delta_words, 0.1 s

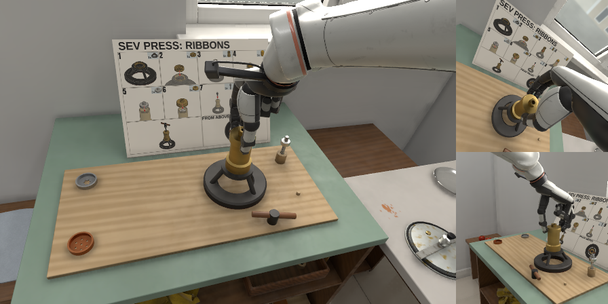R 72 389 509, -1 100 -1, -11 1 99, 51, tips 21 29 177, 34 101 178, 9 101 178, -14 61 79, -31 59 72. Camera 559, 7 65 75, 99 -10 0

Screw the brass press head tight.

R down 1 cw 12 tipright 1 close 15t502519497i499491499m500491497r500500500l501500501
